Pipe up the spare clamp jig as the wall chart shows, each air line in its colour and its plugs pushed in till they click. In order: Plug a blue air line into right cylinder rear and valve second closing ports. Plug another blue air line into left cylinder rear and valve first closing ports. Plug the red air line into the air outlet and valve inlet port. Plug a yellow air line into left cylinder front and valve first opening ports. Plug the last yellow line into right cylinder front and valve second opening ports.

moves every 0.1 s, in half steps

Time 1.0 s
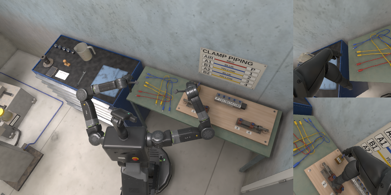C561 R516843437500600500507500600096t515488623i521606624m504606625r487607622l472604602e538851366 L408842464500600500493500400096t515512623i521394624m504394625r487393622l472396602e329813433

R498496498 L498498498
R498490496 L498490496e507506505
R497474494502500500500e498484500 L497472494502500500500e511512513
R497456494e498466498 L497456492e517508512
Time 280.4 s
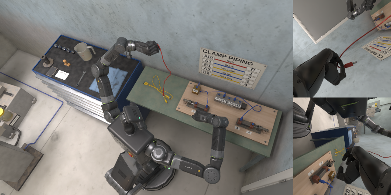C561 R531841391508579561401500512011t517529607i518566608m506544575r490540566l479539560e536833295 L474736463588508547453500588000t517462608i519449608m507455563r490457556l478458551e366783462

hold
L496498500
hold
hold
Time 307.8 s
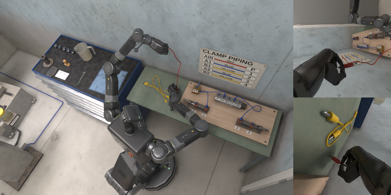C561 R496886475562544565424511564000t517536607i519554609m506543574r490540567l478539560e530843367 L485773483568564537452500588000t517462608i519449608m507455563r490457556l478458551e387786465

Rt500503499i501494498
Rt500505499
Rt500505499i501495498
Rt500506497i501494496m500500499r500500499
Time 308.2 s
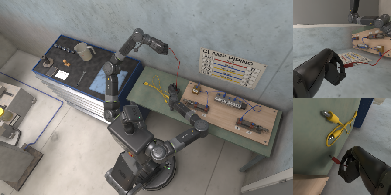C561 R496886475562544565424511564000t518537607i519553609m506543574r490540567l478539559e530843367 L485773483568564537452500588000t517462608i519449608m507455563r490457556l478458551e387786465

Rt502514491i503486490m500500497r500500497l501501498
Rt503522484i505479483
Rt503522484i505479483m500500497r500500497l501501497
Rm500500497r500500497
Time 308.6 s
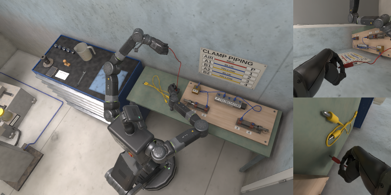C561 R496886475562544565424511564000t518539606i519551608m506543571r490540564l479540557e530843367 L485773483568564537452500588000t517462608i519449608m507455563r490457556l478458551e387786465

Rm500500497r500500497l500500498
Rm500500497r500500497l500500498
Rt503518488i504483487m500500497r500500497l500500498
Rt502514492i503487491m500500497l500501498
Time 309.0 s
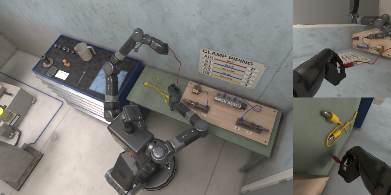C561 R496886475562544565424511564000t518539606i519551608m506544568r490540560l479540554e530843367 L485773483568564537452500588000t517462608i519449608m507455563r490457556l478458551e387786465

R500494498t501510494i502490493m500500497r500501497l500501498
R500486498m500500497l500501498
R502478500m500500497r500501498l500501498
R502476500m500501498
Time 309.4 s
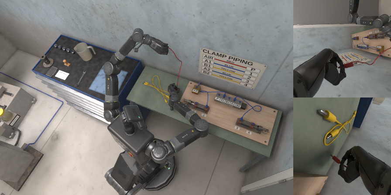C561 R496885475562544565424511564000t518538607i519551608m506544564r490541558l478541552e530842367 L485773483568564537452500588000t517462608i519449608m507455563r490457556l478458551e387786465

R502476500r499501499
R502478500m500501499
R502482498r499501499
R502490498r500501499
